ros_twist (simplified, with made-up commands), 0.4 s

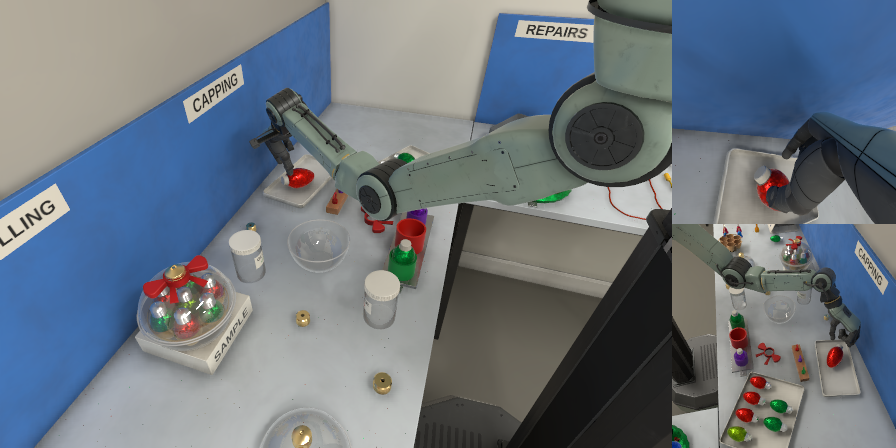R 682 -484 96, -15 -15 -98, 70 -71 0, 31, tips 19 22 149, 19 92 150, 8 52 89, -13 49 79. Base. Camera 275 452 713, 20 -74 -64, -97 -25 -1

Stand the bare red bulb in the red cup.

twist: {linear: {x: 0.002, y: 0.002, z: -0.004}, angular: {x: -0.04, y: 0.05, z: 0.00}}
gripper: {position: 0.027}
thumb: {thumb_x: 0.000, thumb_y: 0.005, thumb_z: 0.000}
index: {index_x: 0.000, index_y: -0.010, index_z: -0.001}
middle: {middle_x: -0.001, middle_y: 0.000, middle_z: -0.003}
ring: {ring_x: 0.000, ring_y: 0.000, ring_z: -0.002}
cmd_vel: {linear: {x: 0.000, y: 0.000}, angular: {z: 0.000}}
